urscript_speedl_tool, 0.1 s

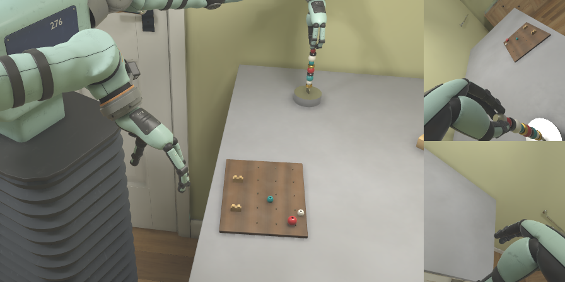R -81 566 682, 0 100 0, 84 0 -55, 81, tips 13 -10 103, 18 89 104, 3 90 105. L 282 691 1383, 0 100 0, -20 1 98, 10, tips 14 -26 104, 20 -48 105, 5 -50 105. Base. Camera 875, 0 60 80, 100 0 0

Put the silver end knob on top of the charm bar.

speedl(in_tool([0.000, 0.000, 0.000, 0.00, 0.00, 0.00]), a=5) # right
rq_move(0) # right
set_thumb([0.000, 0.000, 0.000]) # right
set_index([0.000, 0.000, 0.000]) # right
set_middle([0.000, 0.000, 0.000]) # right
speedl(in_tool([-0.005, -0.003, -0.011, 0.00, 0.00, 0.00]), a=5) # left
rq_move(255) # left
set_thumb([-0.008, 0.029, 0.011]) # left
set_index([0.000, -0.019, 0.006]) # left
set_middle([0.000, -0.023, 0.011]) # left
set_base([0.000, 0.000, 0.00])
